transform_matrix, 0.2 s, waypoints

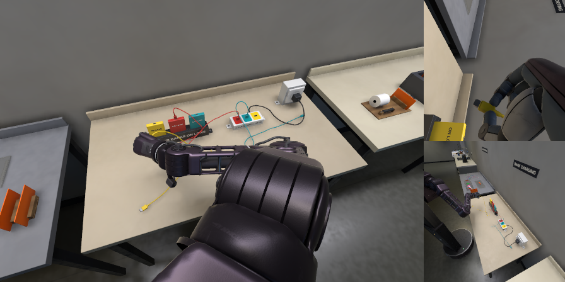R 446 -305 198, 48 -57 -66, 86 44 25, 3, tips 15 26 91, 16 46 93, 5 38 52, -9 36 46, -18 35 43. Base. Head -61 53. Camera 85 -68 718, 29 -53 -80, -88 -48 0
matrix: -0.148 0.863 0.484 0.446 0.690 0.441 -0.575 -0.305 -0.709 0.249 -0.660 0.198; gripper: 0.003; thumb: 0.015 0.026 0.091; index: 0.016 0.046 0.093; middle: 0.005 0.038 0.052; ring: -0.009 0.036 0.046; little: -0.018 0.035 0.043
base: 0.000 0.000 0.000
head: -1.071 0.921

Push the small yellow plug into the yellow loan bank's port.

matrix: -0.205 0.801 0.562 0.466 0.549 0.570 -0.612 -0.336 -0.810 0.183 -0.557 0.202; gripper: 0.000; thumb: 0.015 0.038 0.085; index: 0.019 0.032 0.083; little: -0.019 0.035 0.043
head: -1.068 0.921
